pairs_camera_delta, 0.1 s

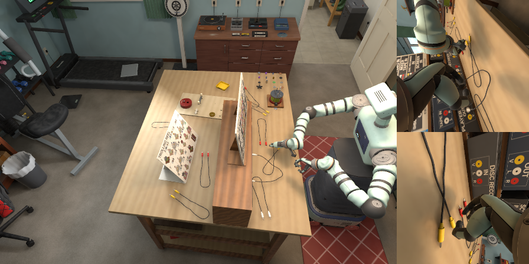R 550 99 1691, 12 10 99, -99 -5 12, 10, tips 15 24 90, 15 56 91, 5 37 62. L 604 229 1454, -56 67 49, 30 71 -63, 9, tips 14 -24 90, 15 -55 92, 5 -36 62. Base. Camera 1413, -6 -65 -76

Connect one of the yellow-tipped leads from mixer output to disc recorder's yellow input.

R: position x=+0 y=+5 z=+4 grip=-1 thumb thumb_x=+0 thumb_y=+0 thumb_z=+0 index index_x=+0 index_y=+1 index_z=+0 middle middle_x=+0 middle_y=+0 middle_z=+0 | L: position x=+0 y=+0 z=+0 grip=+1 thumb thumb_x=+1 thumb_y=+0 thumb_z=+0 index index_x=+0 index_y=+0 index_z=+0 middle middle_x=+0 middle_y=+0 middle_z=-1 | base forward=+0 left=+0 turn_left=+0.0
